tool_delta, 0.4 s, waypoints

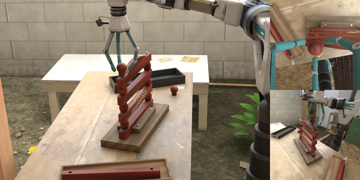R -73 553 1556, 0 100 0, 76 0 64, 54, tips 0 -33 199, 29 17 199, -29 17 199. Base. Camera 1612, -1 39 92, 100 4 0

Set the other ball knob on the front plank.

R500501502500500500499t500500500i499500500m499500500 B500500500
